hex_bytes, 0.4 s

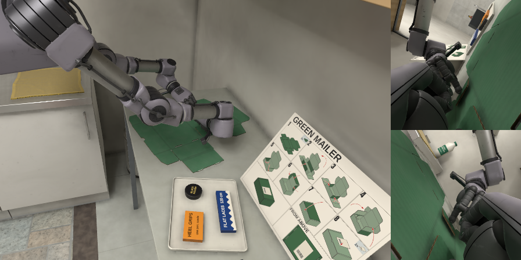R 68 700 1010, 3 79 62, -64 -46 62, 8, tips 15 19 108, 22 42 64, 5 44 74, -11 40 66, -27 38 60. L 24 701 1077, 57 79 -23, -30 45 84, 8, tips 15 -20 107, 22 -41 64, 5 -44 74, -11 -40 66, -27 -38 60. Base. Camera 722, 4 59 81, 100 -7 0

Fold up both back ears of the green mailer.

7487ED65DAF894D883E6780080080080080080080080080080080080080080080074A8266584FC94776EE7C800800800800800800800800800800800800800800800800800800
